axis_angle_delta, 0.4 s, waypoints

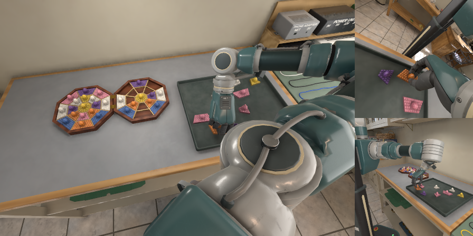R 180 -360 857, 1 0 -100, -69 72 -1, 8, tips 15 35 124, 24 60 125, 6 57 125, -9 40 60, -21 39 54. Base. Head -46 57. Camera 99 -56 1344, 38 -39 -84, -72 -69 0

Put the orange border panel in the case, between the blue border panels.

position: 0.0 0.0 1.3; rotation: 0.27 0.88 0.38 0.1; gripper: 0.0; thumb: 0.1 1.3 -0.4; index: -0.2 -0.8 -0.2; middle: 0.0 -0.5 -0.2; ring: -0.1 0.1 -0.3; little: 0.0 0.1 -0.2
base: 0.0 0.0 0.0
head: 0.1 0.0
